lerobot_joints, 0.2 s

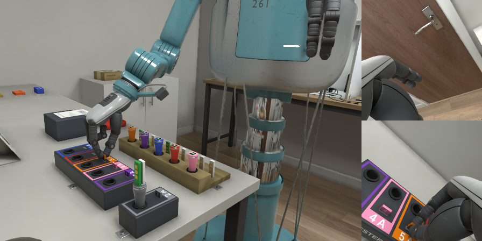R joints 10 22 -17 96 -9 -68 53, 477 -309 61, 3 -3 -100, 87 -49 5, 0, tips 15 40 124, 17 54 125, 7 45 63. L joints 72 31 -72 121 39 -98 77, 463 92 310, 0 0 -100, -100 0 0, 96, tips 15 12 123, 21 -106 124, 4 -106 125. Torso joints 360. Base. Camera 947 70 313, -89 -36 -28, -39 92 4
{"right_j1.pos": 10.1, "right_j2.pos": 21.6, "right_j3.pos": -17.5, "right_j4.pos": 95.8, "right_j5.pos": -8.8, "right_j6.pos": -68.3, "right_j7.pos": 52.6, "right_grip.pos": 0, "right_thumb_x.pos": 15.2, "right_thumb_y.pos": 40.4, "right_thumb_z.pos": 123.8, "right_index_x.pos": 17.0, "right_index_y.pos": 54.0, "right_index_z.pos": 124.9, "right_middle_x.pos": 6.5, "right_middle_y.pos": 44.9, "right_middle_z.pos": 62.6, "left_j1.pos": 72.0, "left_j2.pos": 31.4, "left_j3.pos": -71.7, "left_j4.pos": 120.7, "left_j5.pos": 38.6, "left_j6.pos": -98.4, "left_j7.pos": 76.7, "left_grip.pos": 100, "left_thumb_x.pos": 15.2, "left_thumb_y.pos": 12.0, "left_thumb_z.pos": 123.1, "left_index_x.pos": 21.2, "left_index_y.pos": -105.7, "left_index_z.pos": 124.2, "left_middle_x.pos": 4.1, "left_middle_y.pos": -106.2, "left_middle_z.pos": 125.3, "t1.pos": 360.4, "forward.pos": 0.0, "left.pos": 0.0, "turn_left.pos": 0.0}

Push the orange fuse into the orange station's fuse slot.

{"right_j1.pos": 10.2, "right_j2.pos": 21.6, "right_j3.pos": -17.5, "right_j4.pos": 95.6, "right_j5.pos": -8.5, "right_j6.pos": -68.4, "right_j7.pos": 52.4, "right_grip.pos": 0, "right_thumb_x.pos": 17.1, "right_thumb_y.pos": 50.2, "right_thumb_z.pos": 120.6, "right_index_x.pos": 18.3, "right_index_y.pos": 44.4, "right_index_z.pos": 121.2, "right_middle_x.pos": 6.5, "right_middle_y.pos": 44.9, "right_middle_z.pos": 62.4, "left_j1.pos": 72.0, "left_j2.pos": 31.3, "left_j3.pos": -71.6, "left_j4.pos": 120.6, "left_j5.pos": 38.6, "left_j6.pos": -98.4, "left_j7.pos": 76.6, "left_grip.pos": 100, "left_thumb_x.pos": 15.2, "left_thumb_y.pos": 12.0, "left_thumb_z.pos": 123.1, "left_index_x.pos": 21.2, "left_index_y.pos": -105.7, "left_index_z.pos": 124.2, "left_middle_x.pos": 4.1, "left_middle_y.pos": -106.2, "left_middle_z.pos": 125.3, "t1.pos": 360.2, "forward.pos": 0.0, "left.pos": 0.1, "turn_left.pos": 0.0}
